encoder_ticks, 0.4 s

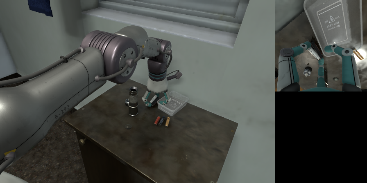R joints 12 76 37 56 154, 603 -116 623, 17 -4 -98, -96 -24 -16, 42, tips 0 -34 121, 14 8 116, -28 16 120. Torso joints 416. Camera 58 -216 1060, 77 26 -58, 33 -94 2
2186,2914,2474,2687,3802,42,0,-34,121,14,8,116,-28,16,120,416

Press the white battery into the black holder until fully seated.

2186,2913,2478,2684,3802,23,0,-29,119,10,6,112,-22,13,117,416
